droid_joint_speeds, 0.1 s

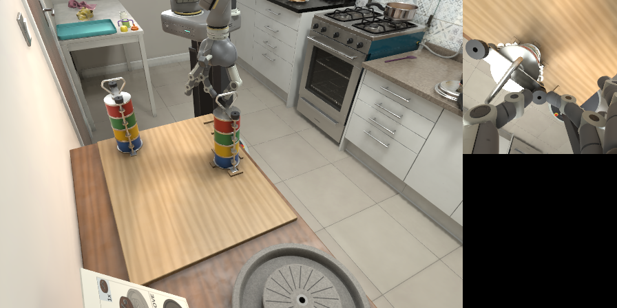R joints -53 41 -4 80 -16 68 111, 463 501 256, 0 0 -100, 16 -99 0, 20, tips 0 -23 175, 30 97 175, 0 20 177, -30 107 171. Torso joints 855. Base. Camera 1110 1020 701, -62 -45 -64, -59 80 1

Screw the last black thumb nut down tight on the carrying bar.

[0.09, 0.00, 0.13, 0.00, -0.09, -0.01, -0.43, 0.96, 0.000, -0.041, 0.010, 0.000, 0.014, -0.007, 0.000, 0.056, 0.016, 0.000, -0.011, 0.004, 0.000, 0.000, 0.000, 0.00]
